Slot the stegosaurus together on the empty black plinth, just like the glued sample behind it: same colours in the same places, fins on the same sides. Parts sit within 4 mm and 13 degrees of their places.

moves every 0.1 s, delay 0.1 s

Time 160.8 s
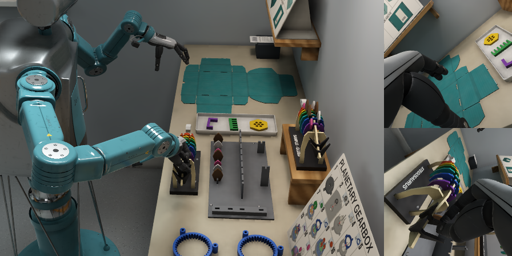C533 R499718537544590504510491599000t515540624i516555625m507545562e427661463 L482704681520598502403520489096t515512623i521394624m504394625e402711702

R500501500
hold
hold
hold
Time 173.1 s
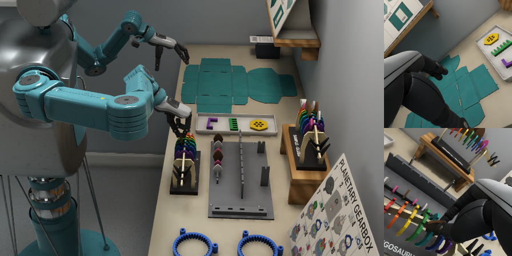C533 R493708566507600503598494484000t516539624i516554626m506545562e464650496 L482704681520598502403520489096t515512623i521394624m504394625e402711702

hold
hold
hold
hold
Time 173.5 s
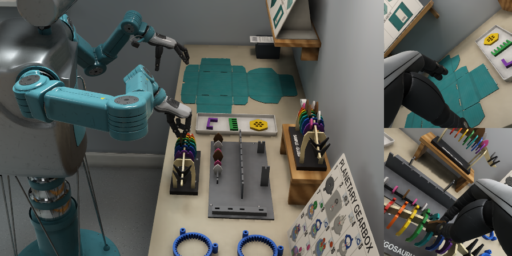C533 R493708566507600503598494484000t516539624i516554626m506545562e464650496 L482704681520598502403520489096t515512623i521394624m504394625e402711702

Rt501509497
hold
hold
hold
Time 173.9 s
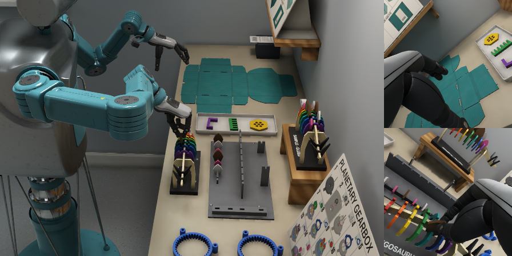C533 R493708566507600503598494484000t516539624i516554626m506545562e464650496 L482704681520598502403520489096t515512623i521394624m504394625e402711702

hold
hold
hold
hold
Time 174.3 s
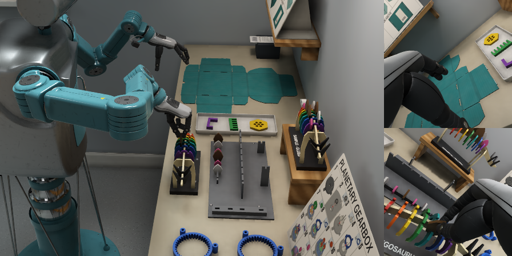C533 R493708566507600503598494484000t515539624i516554626m506545562e464650496 L482704681520598502403520489096t515512623i521394624m504394625e402711702

hold
hold
hold
Rt501505498i501494498
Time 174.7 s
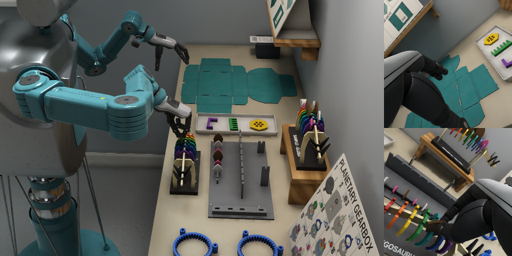C533 R493708566507600503598494484000t515539624i516554626m506545562e464650496 L482704681520598502403520489096t515512623i521394624m504394625e402711702

Rt500501500i500499500
Rt500499500i500501500
Rt500499500i500502500
Rt500498500i500502500
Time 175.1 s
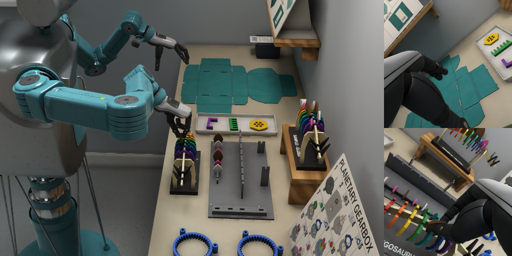C533 R493707566507600503598494484000t515537624i516555626m506545562e464650496 L482704681520598502403520489096t515512623i521394624m504394625e402711702

Rt500498500i499503500
Rt500497500
Rt500498500i499503500m500500502
Ri500502500m500499507
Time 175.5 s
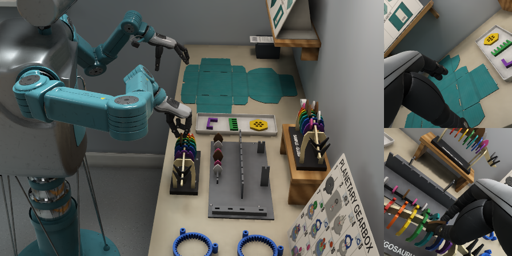C533 R493708566507600503598494484002t515535624i516558626m506545563e464650496 L482704681520598502403520489096t515512623i521394624m504394625e402711702

Rm500500506
R500497500m500497505
R500488500m500498504
R502478502500499500500t500497500i499502500m500500505
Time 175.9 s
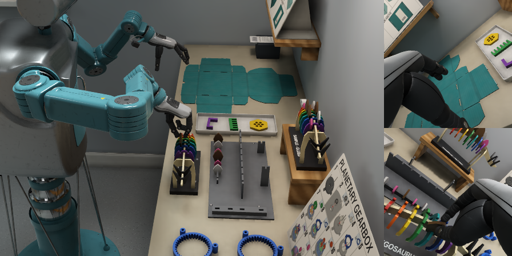C533 R493706566507600503598494484001t515534624i516560626m506542570e464649496 L482704681520598502403520489096t515512623i521394624m504394625e402711702

R507470505500497500500
R511472507500492500500i500502500m500501502
R512487508500482500500e493493490
R513504507501474500500m500500501
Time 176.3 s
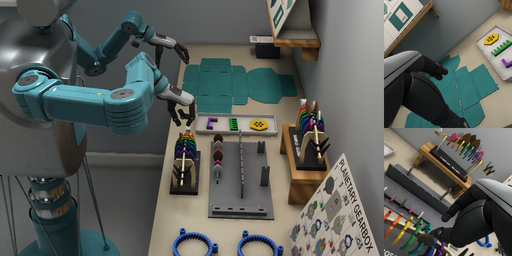C533 R496696568506600504600494492005t515532624i515562626m506543574e463644494 L482704681520598502403520489096t515512623i521394624m504394625e402711702

R515515508501470500500
R518522510501469499500
R519525512501469499500
R519526512501470500500e500512498
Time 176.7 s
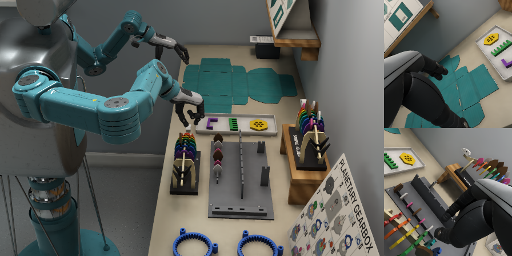C533 R504704573504600507592494540006t515532624i516562626m506543574e460650489 L482704681520598502403520489096t515512623i521394624m504394625e402711702

R519527512501470500500e504509505
R520527512501469500500
R520526512500469500500
R520525512500470499500
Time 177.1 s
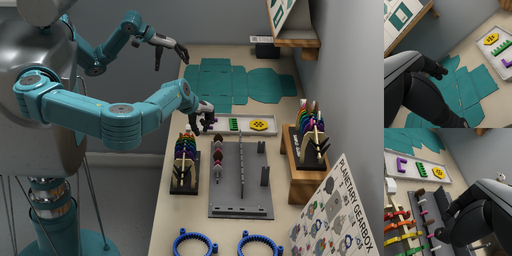C533 R512715578500600508566494575006t515532624i516562626m506543574e463654493 L482704681520598502403520489096t515512623i521394624m504394625e402711702

R520525513501470499500
R520524512501471500500
R519524512501470500500
R516523511501473499500
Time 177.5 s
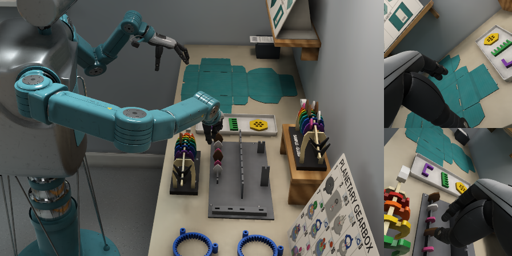C533 R520724582496600508534494594006t515532624i516562626m506543574e469666506 L482704681520598502403520489096t515512623i521394624m504394625e402711702

R510520508501482499500
R506514503500491499500
R503507500
R501502500
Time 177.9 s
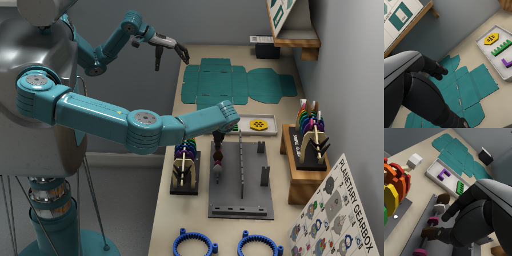C533 R523731585495600508512492599006t515532624i516562626m506543575e470672515 L482704681520598502403520489096t515512623i521394624m504394625e402711702

hold
hold
hold
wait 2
R501499499
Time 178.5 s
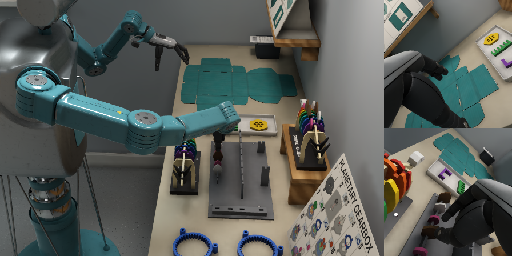C533 R523731585495600508512493599006t515532624i516562626m506543575e470672515 L482704681520598502403520489096t515512623i521394624m504394625e402711702

hold
hold
hold
R499506501
R499511501
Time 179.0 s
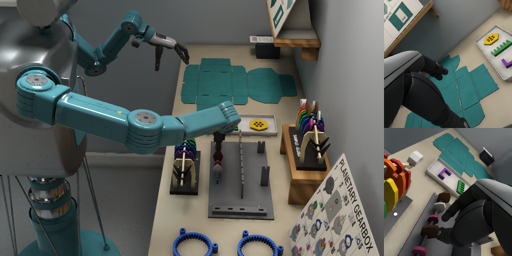C533 R524732585495600508512493599006t515532624i516562626m506543575e470673515 L482704681520598502403520489096t515512623i521394624m504394625e402711702

R499514500500499500500
R500513500t500502500i500496500
R500508500t500504500i500494500
Rt500504500i500494500
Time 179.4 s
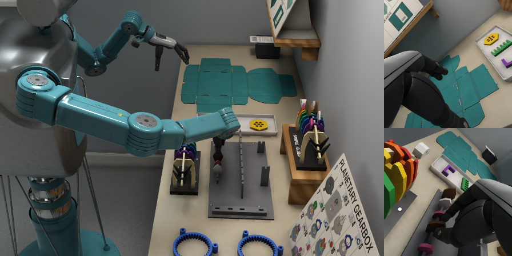C533 R524737585495600508511493599003t515533624i516559626m506543574e470675516 L482704681520598502403520489096t515512623i521394624m504394625e402711702

Rt500504500i501493499
Rt500504500i501493499
Rt500504500
Rt500502499i500498499
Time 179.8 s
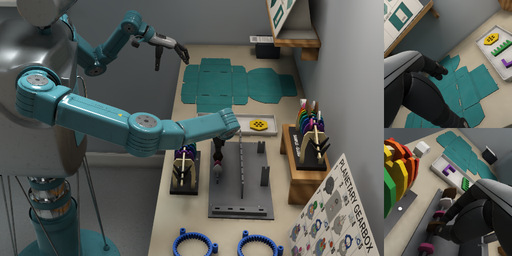C533 R524736585495600508511493599000t515536625i516553626m506543574e470675516 L482704681520598502403520489096t515512623i521394624m504394625e402711702

Rt501506498i501494498m500500498
Rt501509496i502491496m500500497
Rt501510497i502490496m500500497
R500499500t501510497i502490496m500500497
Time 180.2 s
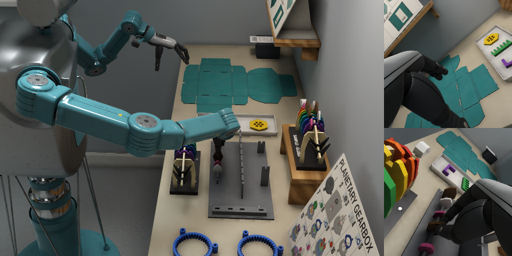C533 R524737585495600508511493599000t515537624i517553625m506543572e470675516 L482704681520598502403520489096t515512623i521394624m504394625e402711702

R500494500m500500497
R500489500500501500500m500500497
R498484499500505500500m500500497
R495482497500510500500e498483479
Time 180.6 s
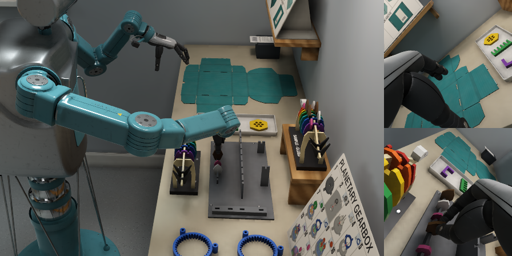C533 R523731585496600508516493598000t515538624i517553625m506544568e470673514 L482704681520598502403520489096t515512623i521394624m504394625e402711702

R491480493500518500500m500500497
R487478491500525500500
R484477491500528500500m500500497
R484478492500528500500
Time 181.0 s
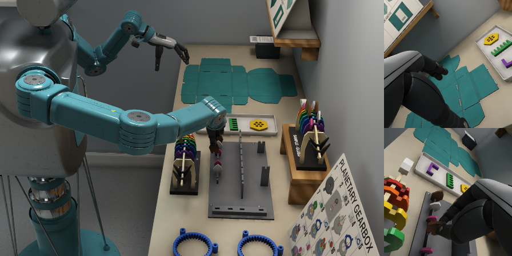C533 R518722581500600508549493587000t515538624i517553625m506544565e467661501 L482704681520598502403520489096t515512623i521394624m504394625e402711702

R483478493501528501500e491476480
R483478492501529501500m500501499e491487483
R484477491500530501500e492492486
R486475492500530500500
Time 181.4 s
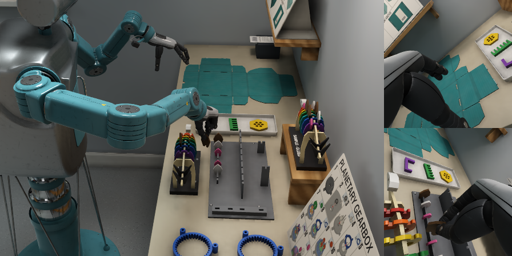C533 R511714578502600509577493564000t515538624i517553625m506544563e463654493 L482704681520598502403520489096t515512623i521394624m504394625e402711702

R486476492500530500500
R485477491501531500500
R485477491501531500500
R485478492500530500500e506485514
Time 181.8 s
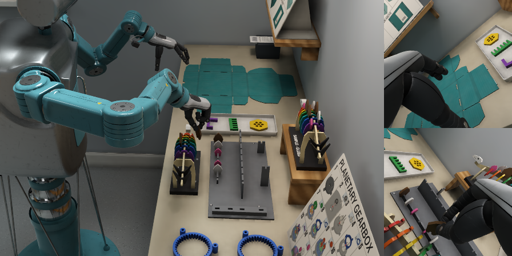C533 R504703574507599508598492520000t515538624i517553625m506545563e462651493 L482704681520598502403520489096t515512623i521394624m504394625e402711702

R487483494499528501500
R488490495499526501500
R491503496500518501500
R494513497
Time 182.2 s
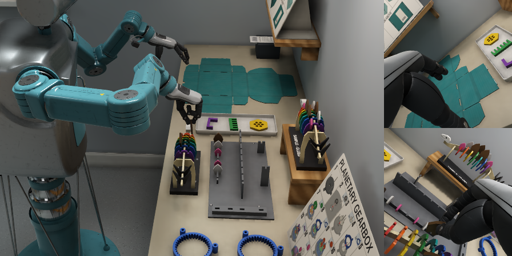C533 R500700572508600505599492490000t515538624i517553625m506545563e466647499 L482704681520598502403520489096t515512623i521394624m504394625e402711702

R497514498t502510497m500501499
R499506499
hold
hold
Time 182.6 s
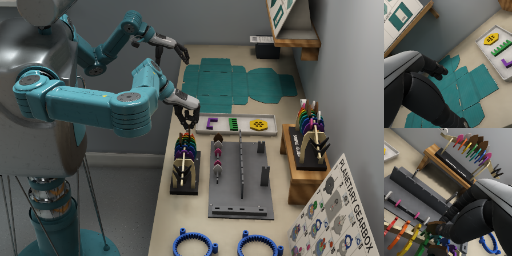C533 R500703572508600505599493489000t516538624i517553625m506546562e466649499 L482704681520598502403520489096t515512623i521394624m504394625e402711702

R501501499499502501500
R501502499499504502500
R501503500500505503500
R501503499500504503500
R501504499
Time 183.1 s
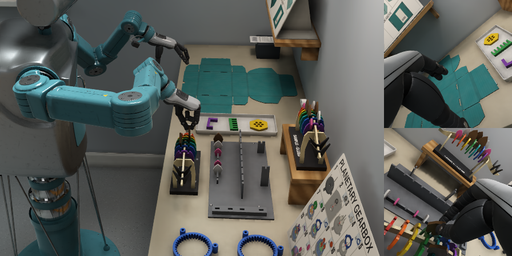C533 R500705571505600504598496483000t516538624i517553625m506546562e467649501 L482704681520598502403520489096t515512623i521394624m504394625e402711702

R500505500
R500506500
R500505500
R500506500
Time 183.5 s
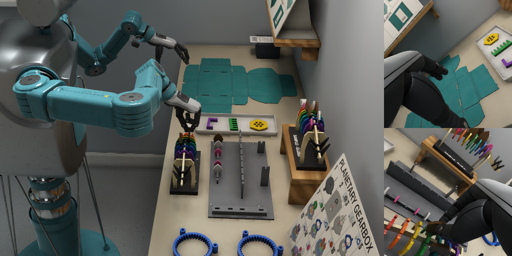C533 R500707571504600504598496483000t516538624i517553625m506546562e467651501 L482704681520598502403520489096t515512623i521394624m504394625e402711702

R500506500
hold
hold
hold
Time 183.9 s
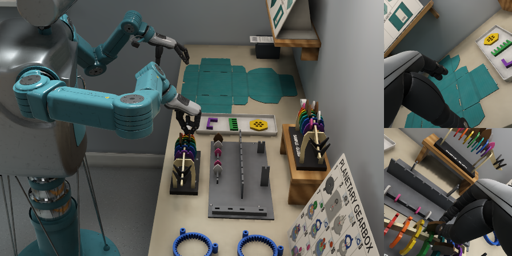C533 R500708571504600504598496483000t516538624i517553625m506546562e467652501 L482704681520598502403520489096t515512623i521394624m504394625e402711702

Rt501505499i500495499
Rt500501500i500499500
Rt500499500i500501500
Rt500498499i500501499
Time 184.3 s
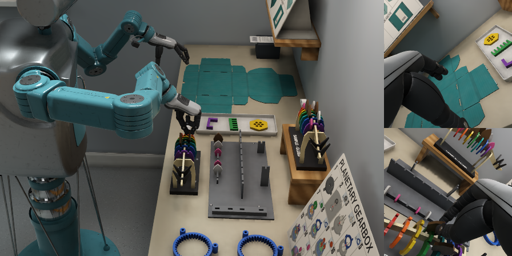C533 R500708571504600504598496483000t515537624i517554626m506546562e467652501 L482704681520598502403520489096t515512623i521394624m504394625e402711702

Rt500498499i500502499
Rt500497500i500503500
hold
Rt500499500i499503500m500500502
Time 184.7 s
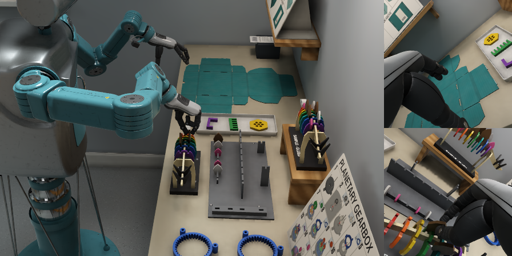C533 R500708571504600504598496483001t515534624i517556625m506546562e467652501 L482704681520598502403520489096t515512623i521394624m504394625e402711702

R500495501i499503500m500497505e500494501
R501487501m500498508e499489500
R503482505500497500500t500498500i499504500m500499504
R508483512500492500500t500498501m500500502
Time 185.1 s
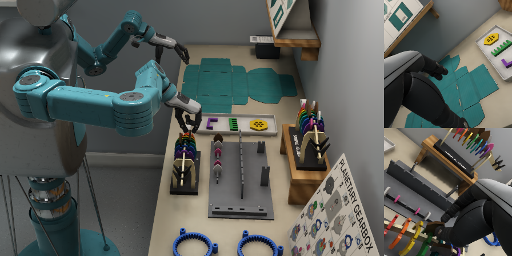C533 R500705572504600504598496483002t515534624i516559625m507543569e467648501 L482704681520598502403520489096t515512623i521394624m504394625e402711702

R510492517500484500500m500500502
R511501518501477500500
R511510518501472500500m500500502
R513517520501470499500m500500502
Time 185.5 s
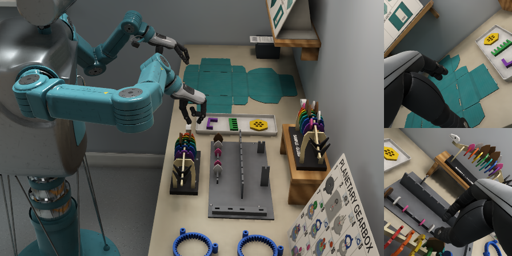C533 R504702578503600505600497509006t515532625i516562625m507543571e467649501 L482704681520598502403520489096t515512623i521394624m504394625e402711702

R515520523501470499500m500500502e502510502
R515521525501471499500m500500502
R515520525501471499500m500500502
R515521525501470500500
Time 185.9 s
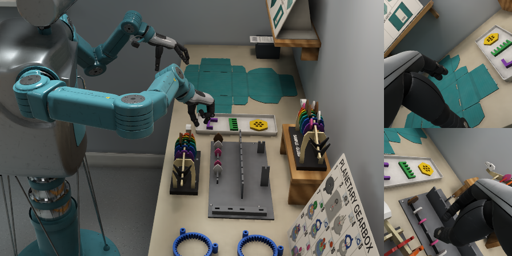C533 R511710588501600507587496549006t515532625i515562625m507543573e468654503 L482704681520598502403520489096t515512623i521394624m504394625e402711702

R515521525502470500500
R515521525502471499500
R516520524501471499500
R516520524501470499500
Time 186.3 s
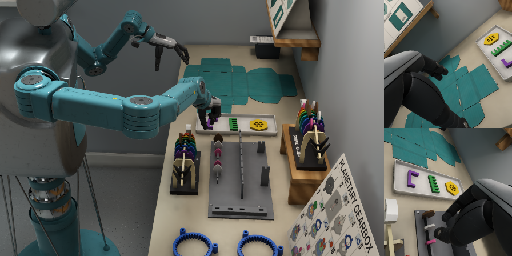C533 R518720600498600508554495584006t515532625i515562625m507543574e472661514 L482704681520598502403520489096t515512623i521394624m504394625e402711702

R515520524501471499500
R514519523501472498500
R512517519501477498500
R507515512501485499500
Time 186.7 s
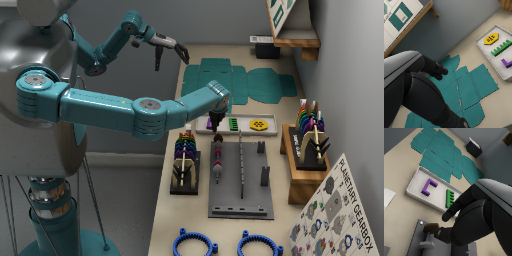C533 R524728609495600508518493598006t515532625i515562625m507543574e473672533 L482704681520598502403520489096t515512623i521394624m504394625e402711702

R504512505500493499500
R502506501
hold
R501500500500500500500
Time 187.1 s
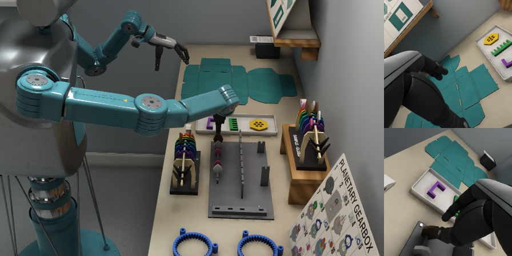C533 R525731611495600508512492599006t515532625i515562625m507543574e472674539 L482704681520598502403520489096t515512623i521394624m504394625e402711702

hold
R500500500
hold
hold
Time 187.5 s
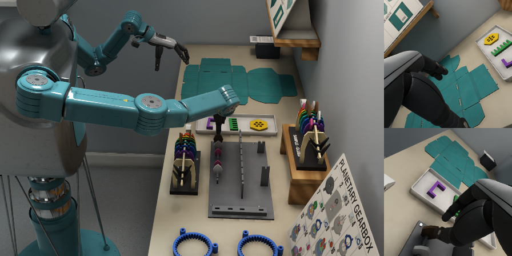C533 R525731611495600508512492599006t515532625i515562625m507543574e472674539 L482704681520598502403520489096t515512623i521394624m504394625e402711702

R500504500
R500509500
R500513500
R500513500t500503500i500499500
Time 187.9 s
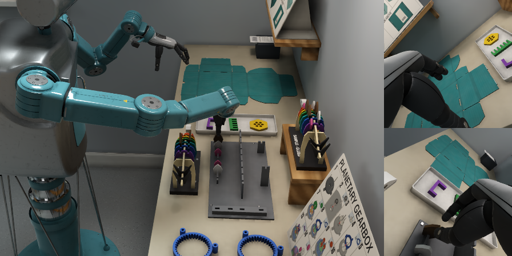C533 R525734610495600508512492599006t515532625i515562625m507543574e472676540 L482704681520598502403520489096t515512623i521394624m504394625e402711702

R500509499t500506499i500496500
hold
R500500500t500505500i501496500
Ri501496500
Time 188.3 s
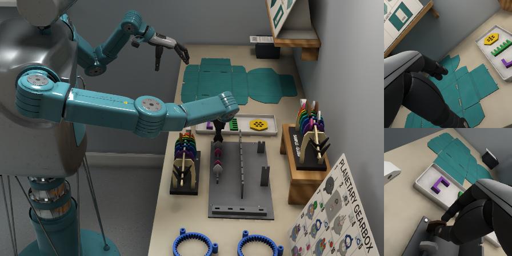C533 R525736610495600508512492599000t515537624i516558625m507543574e471677541 L482704681520598502403520489096t515512623i521394624m504394625e402711702

Rt500503500i501496500
Rt500505500i500495500
Rt500502499i500498499
Rt501506498i501495498m500500498
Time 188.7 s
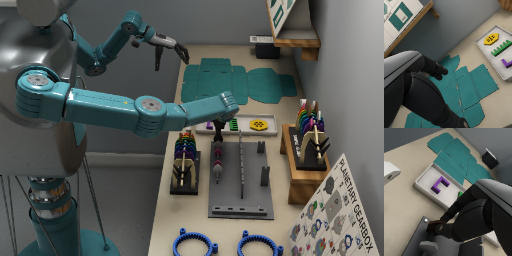C533 R525736610495600508512492599000t515539625i516556626m507543574e471677541 L482704681520598502403520489096t515512623i521394624m504394625e402711702

Rt501510496i502491496m500500497
Rm500500497
R500496500t501510497i501490497m500500497
R500490500m500500497
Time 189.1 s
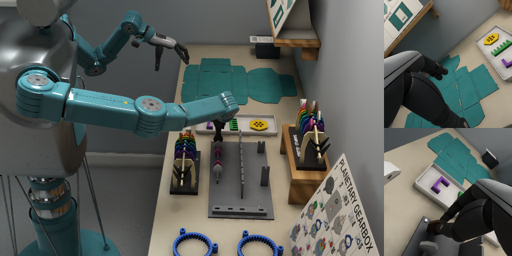C533 R525736610495600508512492599000t515540624i517556625m507543571e471677541 L482704681520598502403520489096t515512623i521394624m504394625e402711702

R499483498500503500500m500500497
R496480495500507500500i502490496m500500497e505486473
R491480489499513499500e505481458
R486481484500520500500t501510496m500500497e503475450
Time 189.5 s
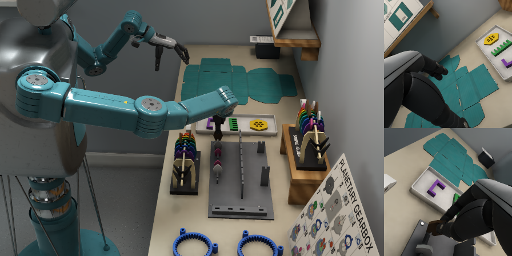C533 R524729609496600508519493598000t515540624i516555625m507543567e473671530 L482704681520598502403520489096t515512623i521394624m504394625e402711702

R483482481500525500500e500469452
R480481480501527501500m500500497
R478480480501527501500e494474465
R478479480501528502500e492485469
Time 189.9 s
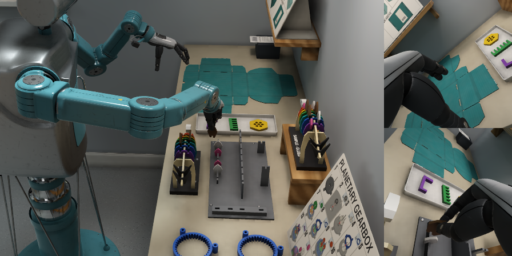C533 R515720600500600509556493583000t515540624i517555625m507543564e471659512 L482704681520598502403520489096t515512623i521394624m504394625e402711702

R479478479500530501500m500501499
R480477479500531500500
R480477479500531500500
R480478478500531500500
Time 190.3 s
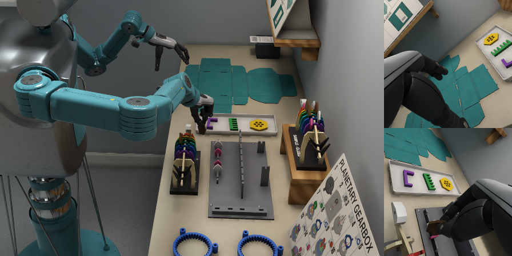C533 R508712592503600508583492556000t515540624i517555625m507544563e468655503 L482704681520598502403520489096t515512623i521394624m504394625e402711702

R480479478500531500500
R480478479500531501500e500485501
R480480479500530501500
R483487482499528501500
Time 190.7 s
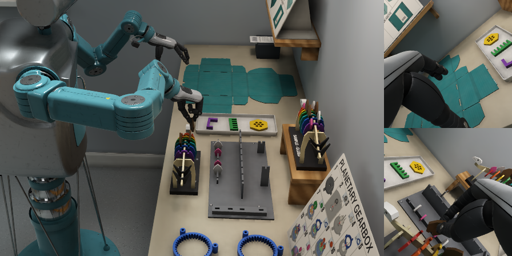C533 R498702582508599507599492510000t515540624i517555625m507544563e467650502 L482704681520598502403520489096t515512623i521394624m504394625e402711702

R486497487499523501500e504490513
R491509492499513501500e503496509
R494516495
hold
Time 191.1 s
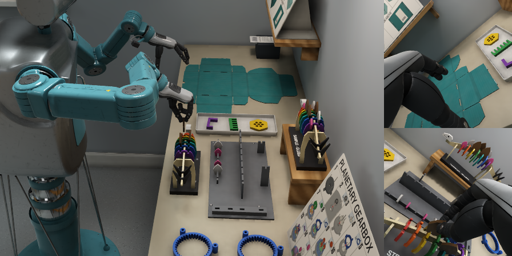C533 R494704578508600505599492488000t515540624i517555625m507544563e469649505 L482704681520598502403520489096t515512623i521394624m504394625e402711702

R500504499
hold
hold
R500502500500503499500
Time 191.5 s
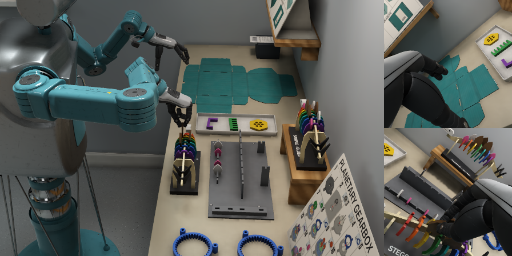C533 R494705577508600505599493489000t515540624i517555625m507544563e469650505 L482704681520598502403520489096t515512623i521394624m504394625e402711702

R499504500500505498500
R499505500
R499506500
R500506500
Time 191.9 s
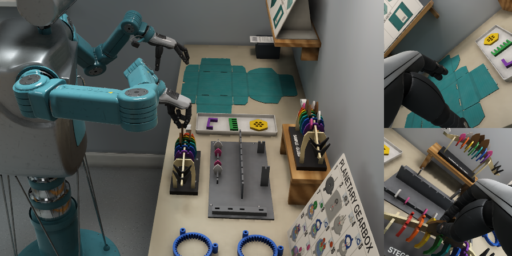C533 R494707577510599504598491484000t515540624i517555625m507544563e469651507 L482704681520598502403520489096t515512623i521394624m504394625e402711702

R500506500
R500506500
R500505500
R500503500
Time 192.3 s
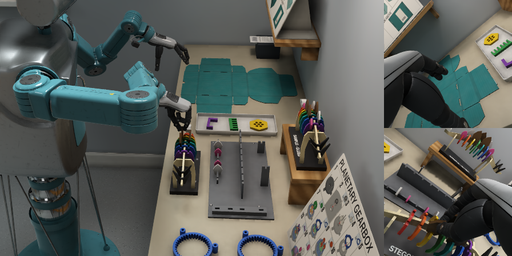C533 R494709577510599504598491484000t515540624i517555625m507544563e469652507 L482704681520598502403520489096t515512623i521394624m504394625e402711702

hold
hold
hold
hold
